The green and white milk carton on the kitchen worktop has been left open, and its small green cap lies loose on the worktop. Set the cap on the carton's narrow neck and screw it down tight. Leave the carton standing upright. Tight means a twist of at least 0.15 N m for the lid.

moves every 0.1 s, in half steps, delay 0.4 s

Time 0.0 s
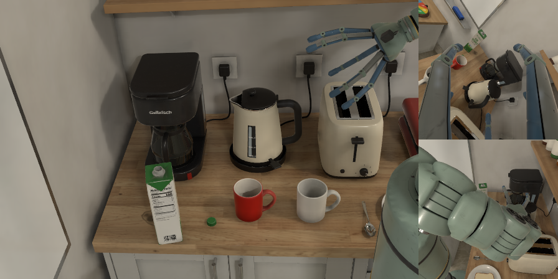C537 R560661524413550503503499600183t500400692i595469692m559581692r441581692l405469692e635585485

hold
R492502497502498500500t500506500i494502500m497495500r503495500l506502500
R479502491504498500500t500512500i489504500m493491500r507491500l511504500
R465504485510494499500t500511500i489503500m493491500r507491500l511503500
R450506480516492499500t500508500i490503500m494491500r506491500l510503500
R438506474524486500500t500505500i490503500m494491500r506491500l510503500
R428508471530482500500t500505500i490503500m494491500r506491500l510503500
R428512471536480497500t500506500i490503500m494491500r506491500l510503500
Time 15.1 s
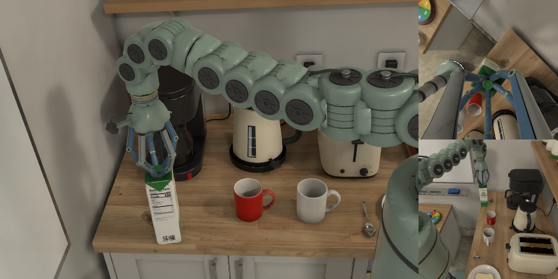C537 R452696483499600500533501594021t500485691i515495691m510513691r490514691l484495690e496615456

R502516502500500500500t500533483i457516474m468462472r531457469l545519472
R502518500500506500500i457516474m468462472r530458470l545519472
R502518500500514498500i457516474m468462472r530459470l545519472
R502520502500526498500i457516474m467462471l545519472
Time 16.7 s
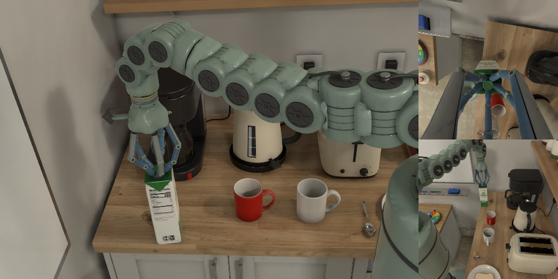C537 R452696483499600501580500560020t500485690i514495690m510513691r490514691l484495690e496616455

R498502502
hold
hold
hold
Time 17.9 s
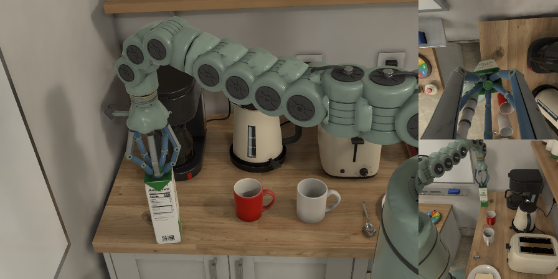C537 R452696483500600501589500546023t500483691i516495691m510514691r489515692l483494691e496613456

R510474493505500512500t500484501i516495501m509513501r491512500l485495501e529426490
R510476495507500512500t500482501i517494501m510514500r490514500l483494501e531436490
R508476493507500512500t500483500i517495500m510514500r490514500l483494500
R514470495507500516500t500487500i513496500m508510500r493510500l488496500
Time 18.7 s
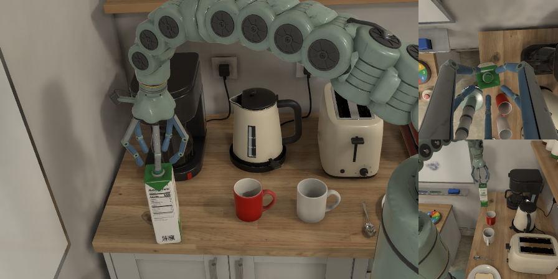C537 R453686482487599507588508546071t500458691i539487692m524533692r475534691l460487692e505588453

R537470481512500525500
R538474477512500527500
R537478479512498529500
R535484483512498527500
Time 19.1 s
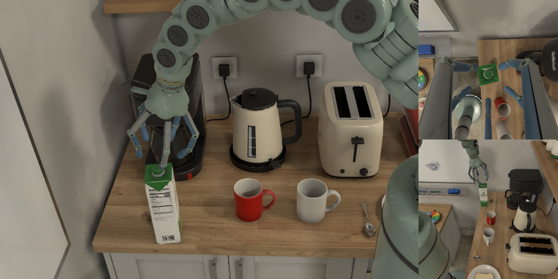C537 R457679480473595515586517547085t500451691i546485692m528539692r472539691l454485691e517574451

R525488488510500521500
R514496493505500514500
hold
hold
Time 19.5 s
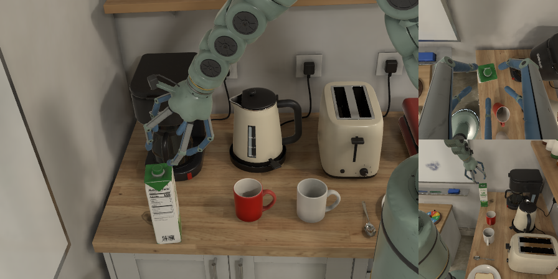C537 R463673476454585524581529550085t500451691i546485692m528539692r472539691l454485691e530565443

hold
hold
hold
hold
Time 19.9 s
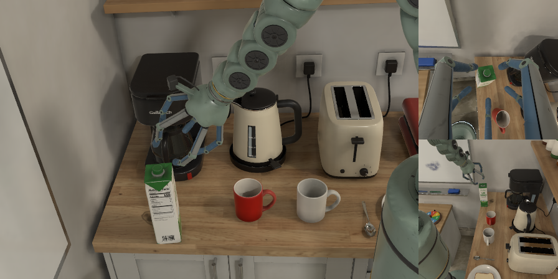C537 R467671475445578529578536552085t500451691i546485692m528539692r472539691l454485691e534564438

hold
hold
hold
hold
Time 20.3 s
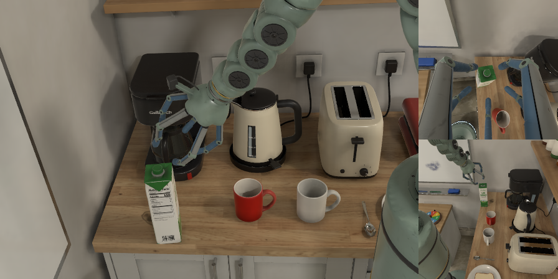C537 R466671475445578528578536552085t500451691i546485692m528539692r472539691l454485691e534564438

hold
hold
hold
hold
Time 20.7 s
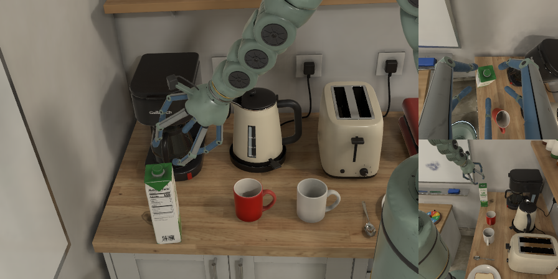C537 R466671475445578528578536552085t500451691i546485692m528539692r472539691l454485691e534564439

hold
hold
hold
hold
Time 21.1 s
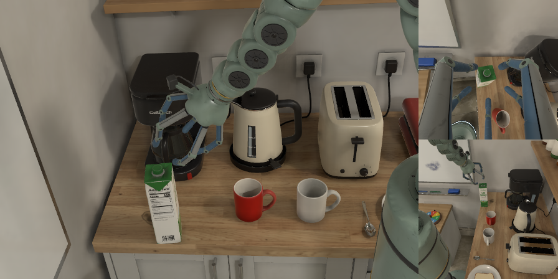C537 R466671475445578528578536552085t500451691i546485692m528539692r472539691l454485691e534564439

done
